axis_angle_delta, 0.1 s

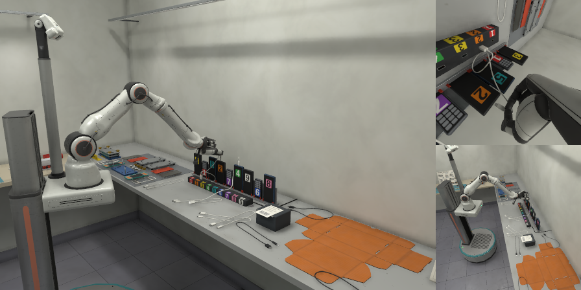R 849 282 977, 95 2 -31, -9 97 -22, 0, tips 24 56 155, 27 74 157, 9 64 89, -15 61 80, -31 59 72. Base. Camera 106 -1652 1538, 34 91 -24, 94 -35 -1

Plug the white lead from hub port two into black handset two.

position: 0.4 0.2 -0.4; rotation: 0.21 0.87 0.44 0.1; thumb: 0.2 1.0 -0.5; index: 0.1 -0.9 -0.5; middle: 0.0 0.0 0.0; ring: 0.0 0.0 0.0; little: 0.0 0.0 0.0
base: 0.0 0.0 0.0
